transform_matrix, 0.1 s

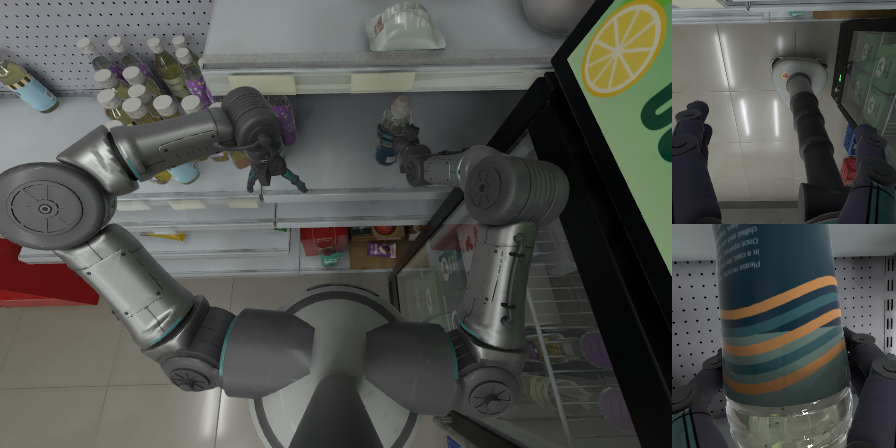R 519 -96 149, 89 29 -34, -30 95 0, 57, tips 0 -34 96, 8 34 97, -8 34 97. L 298 134 220, 0 0 -100, 0 -100 0, 83, tips 0 50 96, 8 -49 97, -8 -49 97. Camera 39 4 684, 38 3 -92, 8 -100 0
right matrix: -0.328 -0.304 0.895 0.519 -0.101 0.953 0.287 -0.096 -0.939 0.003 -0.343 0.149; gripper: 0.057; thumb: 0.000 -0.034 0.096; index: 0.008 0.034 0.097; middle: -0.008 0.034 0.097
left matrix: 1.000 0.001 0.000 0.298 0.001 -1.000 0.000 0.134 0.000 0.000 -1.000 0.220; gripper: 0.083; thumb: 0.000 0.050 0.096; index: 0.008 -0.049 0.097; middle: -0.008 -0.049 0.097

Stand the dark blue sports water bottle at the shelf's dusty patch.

right matrix: -0.331 -0.271 0.904 0.525 -0.090 0.963 0.255 -0.111 -0.939 0.003 -0.343 0.142; gripper: 0.042; thumb: 0.000 -0.003 0.088; index: 0.008 0.007 0.092; middle: -0.008 0.008 0.093
left matrix: 1.000 0.001 0.001 0.297 0.001 -1.000 0.000 0.135 0.001 0.000 -1.000 0.220
